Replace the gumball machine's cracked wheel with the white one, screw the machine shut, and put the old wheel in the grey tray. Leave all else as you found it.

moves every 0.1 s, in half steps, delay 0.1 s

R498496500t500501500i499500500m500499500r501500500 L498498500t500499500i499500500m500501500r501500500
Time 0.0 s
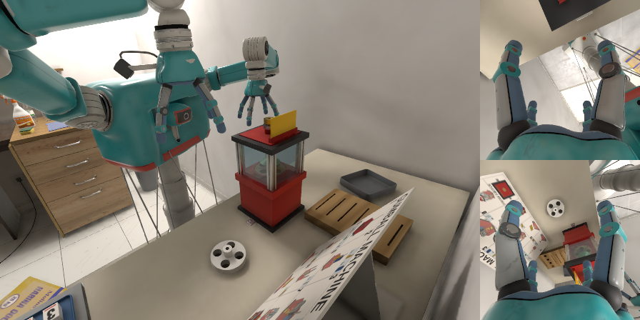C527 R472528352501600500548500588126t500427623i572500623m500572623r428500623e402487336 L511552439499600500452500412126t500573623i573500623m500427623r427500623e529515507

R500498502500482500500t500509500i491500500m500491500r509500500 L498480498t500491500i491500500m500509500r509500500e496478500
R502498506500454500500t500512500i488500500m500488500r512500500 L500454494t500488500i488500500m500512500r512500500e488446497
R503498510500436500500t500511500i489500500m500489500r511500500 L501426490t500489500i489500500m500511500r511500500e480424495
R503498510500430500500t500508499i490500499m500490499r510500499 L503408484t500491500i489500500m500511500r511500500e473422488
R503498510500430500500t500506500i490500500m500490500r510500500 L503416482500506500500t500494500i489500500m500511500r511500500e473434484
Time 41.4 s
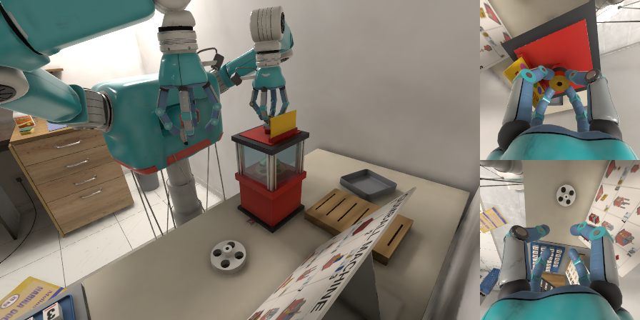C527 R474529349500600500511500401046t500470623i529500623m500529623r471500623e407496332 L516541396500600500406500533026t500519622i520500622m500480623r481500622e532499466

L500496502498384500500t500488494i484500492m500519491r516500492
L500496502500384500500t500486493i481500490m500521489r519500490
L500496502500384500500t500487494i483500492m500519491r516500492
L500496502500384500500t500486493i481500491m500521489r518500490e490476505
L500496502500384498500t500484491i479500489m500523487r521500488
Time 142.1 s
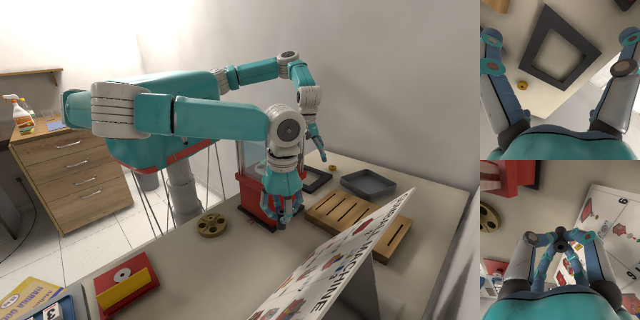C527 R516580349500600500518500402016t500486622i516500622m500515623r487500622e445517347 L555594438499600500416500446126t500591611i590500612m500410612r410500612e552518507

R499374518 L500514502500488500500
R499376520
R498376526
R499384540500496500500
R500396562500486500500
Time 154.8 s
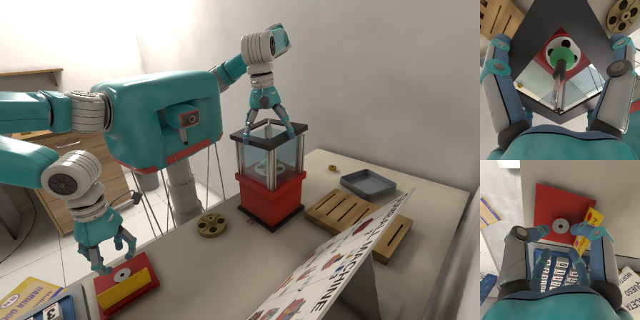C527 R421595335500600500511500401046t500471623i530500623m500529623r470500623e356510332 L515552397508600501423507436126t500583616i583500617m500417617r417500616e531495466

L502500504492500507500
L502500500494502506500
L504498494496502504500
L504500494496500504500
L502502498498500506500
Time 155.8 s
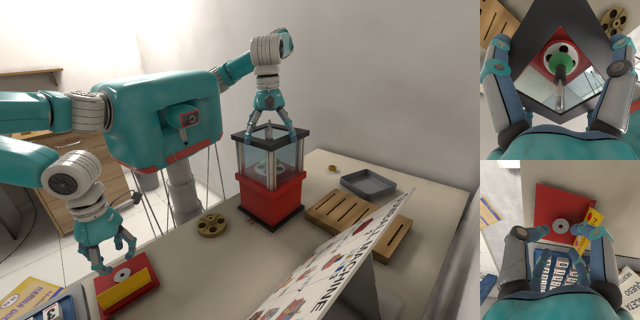C527 R421595335500600500511500401046t500471623i530500623m500529623r470500623e356510332 L515554395501600497423499436126t500583616i583500617m500417617r417500616e533497467

L500502506508500499500t500483507i470501509m500528509r531501510
L501504508
L500506506502500500500
L498506502
L498506500
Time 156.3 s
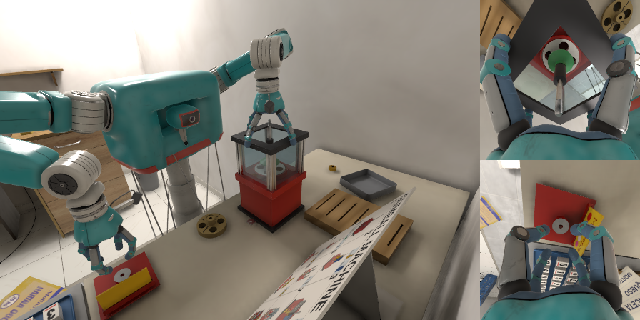C527 R421595335500600500511500401046t500471623i530500623m500529623r470500623e356510332 L515556396501600501423502436126t500583616i583500616m500417617r417500616e532498466

L498506502t500482507i470501509r532501510
L500496502i470501509r532501510
Li470501510r532501510
Li470501510r531501510
Li470501509r531501510
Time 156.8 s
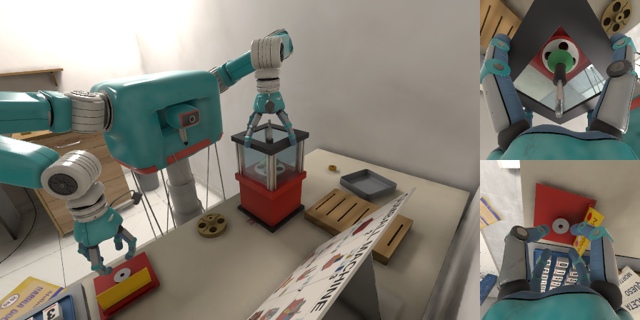C527 R421595335500600500511500401046t500471623i530500623m500529623r470500623e356510332 L515555396501600501423502436126t500583616i583500616m500417617r417500616e532498466

Li470501509r531501510
Li470501510r531501510
R498504500500502500500 Lt500491504i485501506m500514506r515501507
R498518500500508500500 Lt500499500i500500501m500500501r500500501
R498532500500510500500 Lt500501499i502500499m500498499r499500499
R498542500 Lt500503498i503500498m500498498r498500498
R498548500 Lt500504497i503500497m500497497r497500497
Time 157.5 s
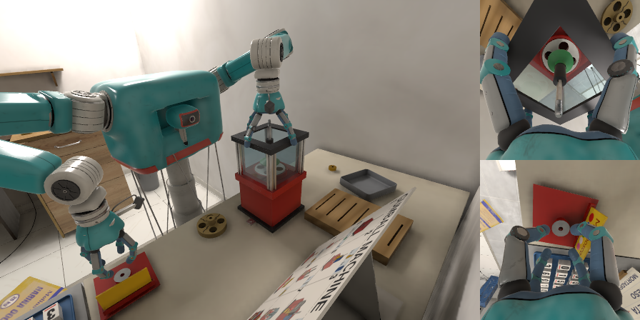C527 R421600334500600500506500400046t500471623i530500623m500529623r470500623e359513330 L516556396501600501423502436126t500584615i585500615m500415616r414500615e532498466

R498548502
R498544502 Lt500503498m500497498r497500498
R498538502 Li502500499m500497499
R498526502 Lt500502499i502500499m500497499r498500499
Li502500499m500498499
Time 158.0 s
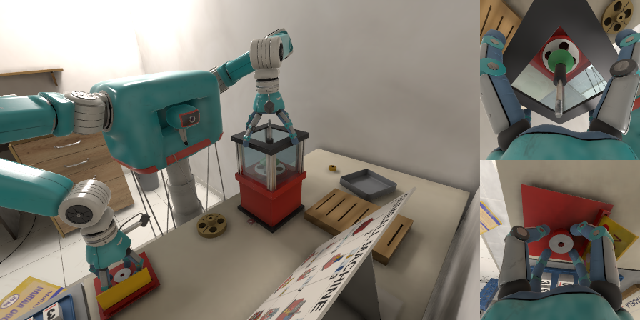C527 R421612334500600501506501400046t500471623i530500623m500529623r470500623e362517328 L516556396502600501423502436126t500589612i588500613m500412613r411500613e532498466

R500500500 L498482502i502500499
L498456502
L498434500
L498426500t500501500
L498440502
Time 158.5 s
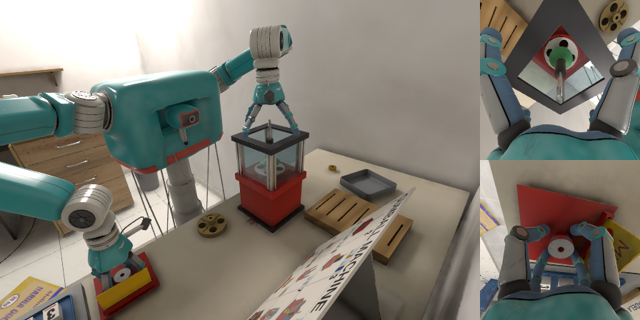C527 R421613334500600500506500400046t500471623i530500623m500529623r470500623e363518327 L516546396502600501423502436126t500590611i591500611m500410612r410500612e530493466

L498468502
hold
hold
Rt500505500i496500500m500496500r505500500 L502470504500486502500t500494504i496500503m500503502r504500503
Rt500512500i488500500m500488500r513500500 L511442509500472502500t500486509i488500508m500511507r512500508
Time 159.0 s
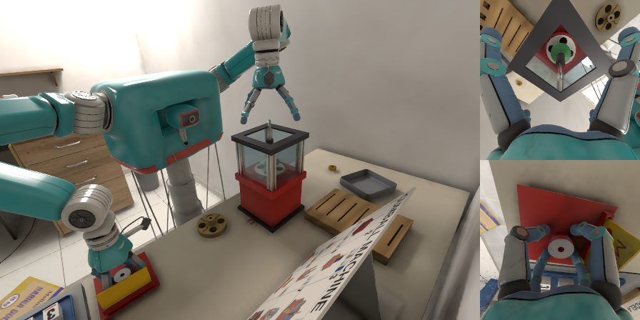C527 R421613334500600501506501400045t500471623i530500623m500529623r470500623e363518327 L516540396502600501423502436126t500591611i591500611m500410612r410500612e529492466

Rt500512500i488500500m500488500 L538432530500456502500t500487509m500511507r512500508
Rt500511500i488500500m500488500r512500500 L566442554500444500500t500488507i487500508m500513508r513500508
Rt500505498i492500497m500492497r508500497 L589464570498442500500t500490505i488500507m500511507r512500506
Rt500511493i483500491m500484491r516500491 L597486574500446500500t500491503i489500505m500510505r511500504
Rt500518488i474500483m500475483r524500483 L599496576500448500500i489500503m500511503r511500502e533498574
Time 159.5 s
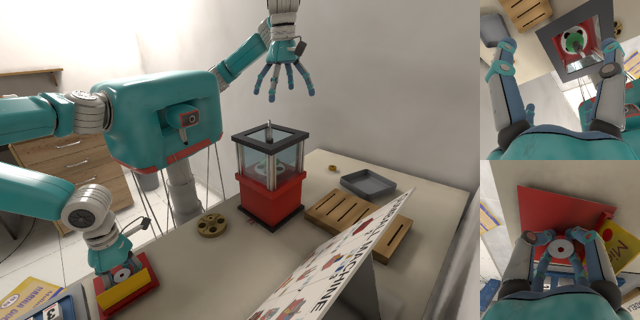C527 R421613334500600500506500400023t500482624i519500624m500518624r483500623e363518327 L531527408500600501459501409126t500573622i575500622m500424621r426500622e534486481

Rt500517490i477500486m500478486r521500486 L599498576500450500500t500495500i489500501m500512501r513500501e527498572
Rt500512494i482500490m500484491r516500491 L597500578500450500500i488500500m500512500r512500500
L597508576500448500500t500496500i490500500m500511500r511500500
L593528572500444498500t500491500i490500500m500511500r511500500
R500494500 L586550567500442498500t500490500i489500500m500511500r512500500
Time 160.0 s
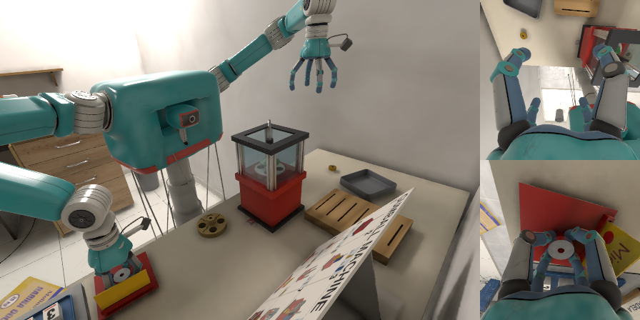C527 R421614334500600501506501400021t500483622i518500622m500517622r484500622e363518327 L555528426499600501502501400113t500566623i560500624m500440623r442500623e540487495

R498478502 L572574556500444500500t500491500i489500500m500511500r511500500
R500456502 L557594544500444500500t500492500i489500500m500511500r511500500
R504432504 L542608535500446498500t500492500i489500500m500511500r512500500
R510410507t500513493i481500489m500482490 L536612530500450498500t500491500i489500500m500512500r512500500e516536523
R525394514t500515492i478500487m500480488r519500489 L534614528500450498500t500491500i488500500m500512500r512500500
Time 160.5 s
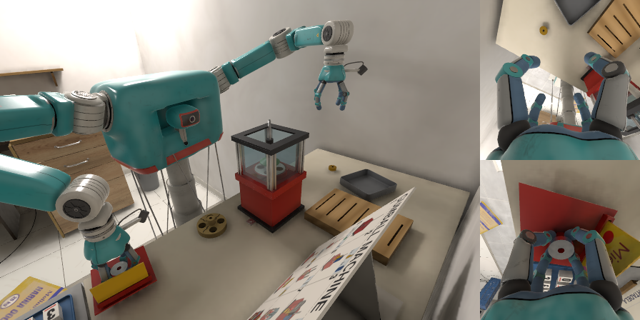C527 R422603335500600500506500400021t500483622i518500622m500517622r484500622e359513330 L575553440499600500556501417080t500551623i543500624m500457623r459500623e547498508

R538386524t500517490i476500485m500477486r522500487 L534614528500450498500t500491500i488500500m500512500r507500500
R542384527500498500500t500518490i475499484m500476485r523499486 L534614528500450500500t500491500i494500500m500506500r506500500
R544382529e524466500 L534614528500450500500t500488500i494500500m500506500r504500500
R544382529e532464500 L532612526500452498500t500488500
R544382527e536468498 L532606526500454498500t500497499i492500498m500507498r506500498
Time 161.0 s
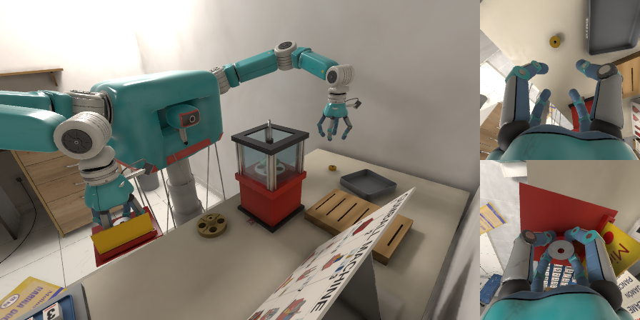C527 R432573341500600500507500400020t500483622i518500622m500517622r484500622e363504331 L584584448499600501588501452053t500536624i531500624m500469623r470500623e551512508

R544384527e540468497 L525580520498464498500t500491497i484500495m500516495r515500495
R544384529500498500500e548464499 L515554513498476500500t500496499i495500499m500504499r504500499
R546384531e556460502 L507526508500488500500t500489497i489500496m500511496r511500496
R550388533e564460504 Lt500501501i505500502m500495502r495500502
R563402542e579458507 Lt500502501i508500502m500492502r492500502
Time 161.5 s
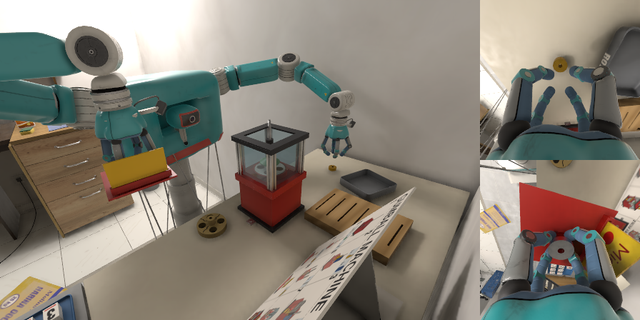C527 R443545348500600500508500400020t500483622i518500622m500517622r484500622e373496331 L589601451499600500597501474034t500527622i521500621m500479621r479500621e552519507

R577420551e595458512 Lt500504502
R592444560498498500500e607462519
R598466564e614470527
R603486568e614480533
R605496567e613488539
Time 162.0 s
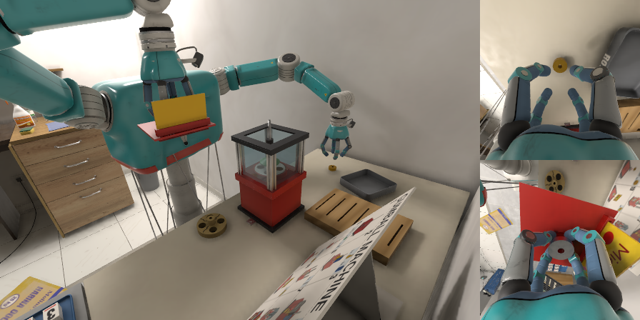C527 R468527364499600500509500400020t500483622i518500622m500517622r484500622e406485337 L589601451500600500597500474043t500529623i528500623m500472623r472500623e552519507

R605504569500498498500e609494547
R603508570i475499484r522499486e606500553
R603512570e602506562
R601516568i475499484r522499486e599512568
R598522566i475499484r522499486e593518574
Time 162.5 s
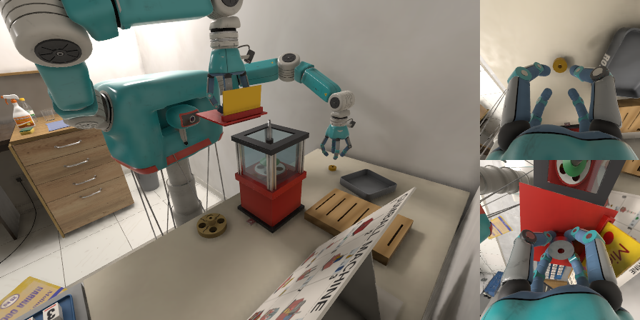C527 R496529382499600500510500401020t500483622i518500622m500517622r484500622e435486353 L589601451500600500597500474044t500529623i528500623m500472623r471500623e552519507

R592522562500498498500i475499484r522499486e583522579
R571516550i475499484r522499487
R548510533t500518489i475499484r522499487
R523502517i475499484r522499487
Ri475499484r522499487
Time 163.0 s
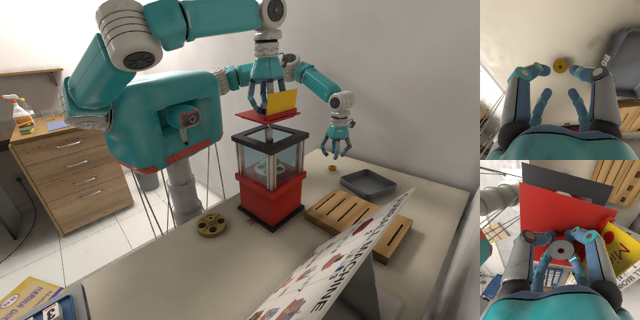C527 R515534395500600500511500401020t500483622i518500622m500517622r484500622e449490368 L589601452500600500597500474044t500529623i528500623m500472623r471500623e552519507

Ri475499484r522499487
Ri475499484r522499487
Ri475499484r522499487
Ri475499484r522499487
Ri475499484r522498487
Ri475499484r522498487
Ri475498484r522498487
R498500502500498500500i475498484r522498487
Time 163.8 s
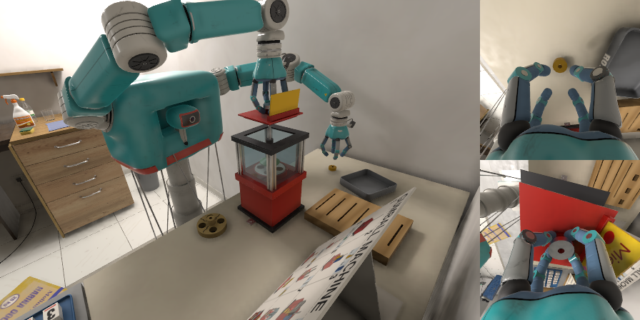C527 R516535395500600500511500401020t500483622i518500622m500517622r484500622e450491368 L589601451500600500597500474044t500529623i528500623m500472623r471500623e552519507

R498506502498494500500i475498484r522498487
R498508504498492498500i475498484r522498487
R496508504500494498500i475498484r522498487
R496506502500496500500i475498484r522498487
R498506500500498500500i475498484r521498488
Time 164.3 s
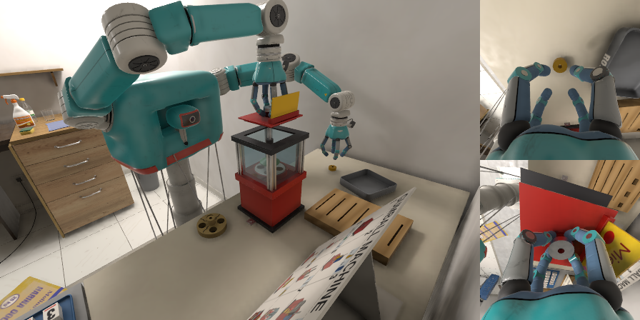C527 R516537396501600500515500401020t500483622i518500622m500517622r484500622e450491368 L589601451500600500597500474044t500529623i528500623m500472623r471500623e552519507

R498508502i475498484r521498488
R498508502i475498484m501476485r521498488
R498508500i475498484m501476485r522498487
R498508500i475498484m501476485r522498487
R498508502i475498484m501476485r522498488
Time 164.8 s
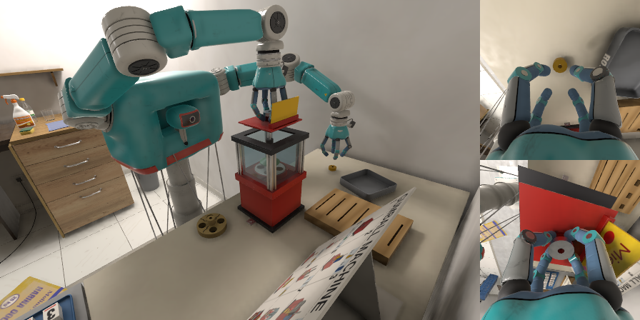C527 R516540396501600500516500401020t500483622i518500622m500517622r484500622e450493366 L589601451500600500597500474044t500529623i528500623m500472623r471500623e552519507

R498506502i475498484m501476485r521498488
R498506502i475498484m501476485r521498488
R498508502i475498484m501476485r522498487
R496508502i475498484m501476485r522498487
R496510502i475498484m501476485r522498487
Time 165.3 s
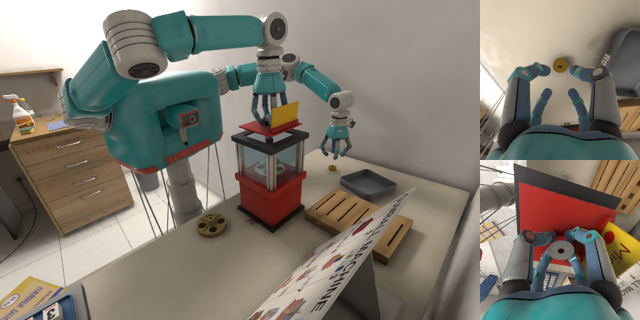C527 R516543396501600500516500401020t500483622i518500622m500517622r484500622e450494366 L589601451500600500597500474044t500529623i528500623m500472623r471500623e552519507

R498508500i475498484m501476485r522498487
R498506500i475498484m501476485r522498487
R496504502i475498484m501476485r522498487
R498504502i475498484m501476485r522498487
R498504500i475498484m501476485r522498487
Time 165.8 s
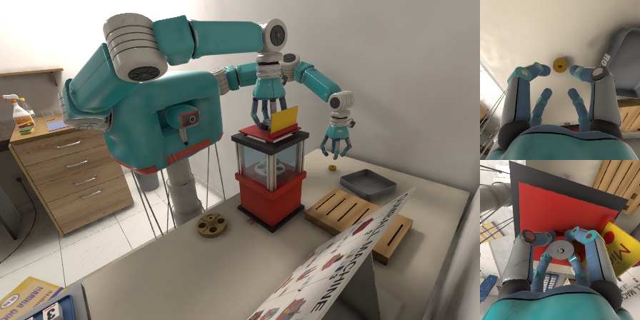C527 R516546396501600500516500401020t500483622i518500622m500517622r484500622e450495365 L589601451500600500597500474044t500529623i528500623m500472623r471500623e552519507

R498506502i475498484m501476485r522498487
R498506502i475498484m501476485r521498487
R498506502i475498484m501476485r521498487
R498508500i475498484m501476485r521498488
R498508500i475498484m501476485r521498488
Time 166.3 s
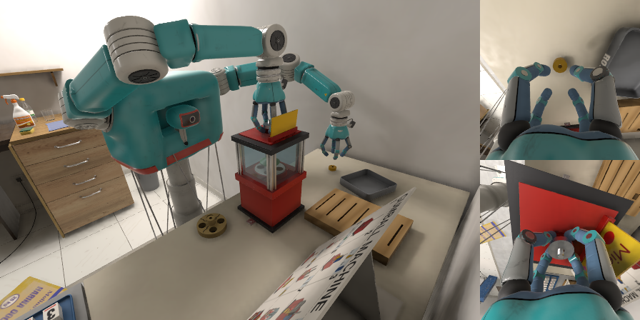C527 R516548396501600500516500401020t500483622i518500622m500517622r484500622e451496365 L589601451500600500597500474044t500529623i528500623m500472623r471500623e552519507

Ri475498484m501476485r521498488
R498496500i475498484m501476485r521498488
Ri475498484m501476485r521498488
Ri475498484m501476485r521498488
Ri475498484r521498488
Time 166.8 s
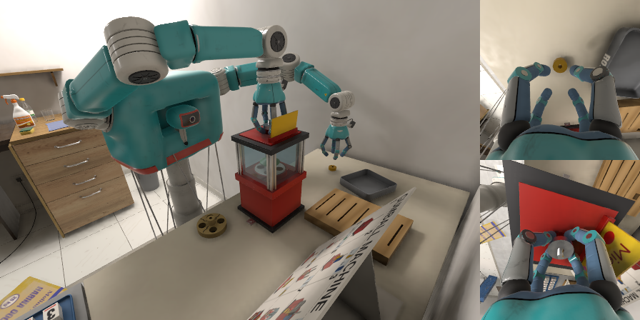C527 R516549396501600500516500401020t500483622i518500622m500517622r484500622e451497364 L589601451500600500597500474044t500529623i528500623m500472623r471500623e552519507

Ri475498484r521498488
Ri475498484r521498488
R498498502t500514492i479498488m501480489r517498491 L498498502
Rt500506497i491499496m500492496r507499497 L498516502
Rt500499500i501500500m500501500r499500500 L498538502
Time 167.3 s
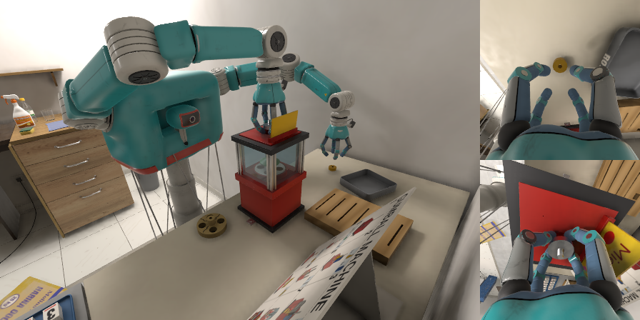C527 R516549396501600500516500401020t500483622i518500622m500517622r484500622e451497364 L589601451500600500597500474044t500529623i528500623m500472623r471500623e552519507

Rt500498500i502500500m500502500r498500500 L498550502
Rt500497500i503500500m500503500r497500500 L500550502
Rt500496500i504500500m500504500r496500500 L498544500
Rt500490500i509500500m500510500r489500500 L498536500
Rt500488501i511500501m500509501r490500501 L498520502
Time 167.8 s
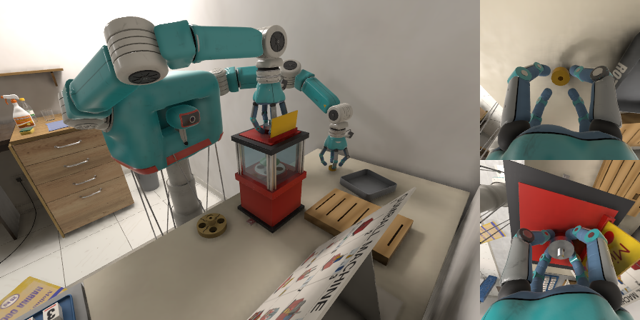C527 R516549396501600500516500401029t500479622i522500622m500521622r480500622e451497364 L589614451500600500597501474044t500529623i528500623m500472623r471500623e552527504

Rt500488501i511500501
Rt500491501i509500501m500505501r494500501
Ri507500501m500504501r495500501
Rt500499500i499500500m500499500r501500500
Rt500511498i486500496m500487496r513500496 L500498500
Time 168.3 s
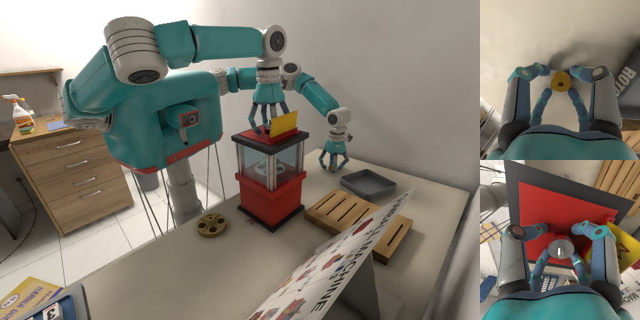C527 R516548396501600500516500401050t500465623i533500623m500529623r471500623e451496364 L589616452500600500597500474044t500529623i528500623m500472623r471500623e552528504

Rt500519494i474500491m500476490r524500490
R498496500t500521492i471500487m500473486r527500486
R498470502t500496502i508500503m500511503r489500503
R498438502t500489505i513500505m500517505r483500505
R498418502t500487505i515500505m500520506r481500506
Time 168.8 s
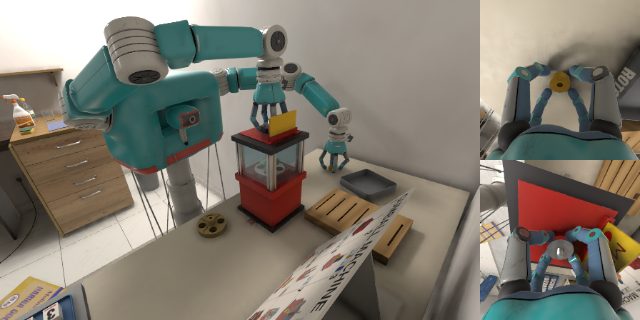C527 R516545396500600500516500401028t500477620i521500620m500519620r481500620e450494366 L589616451500600500597500474044t500529623i528500623m500472623r471500623e552528504

R498418502t500495502i509500503m500510503r489500503 L498496502
R498446502i502500500m500501500r498500500
Rt500502499i498500499r503500499
R498496502
hold
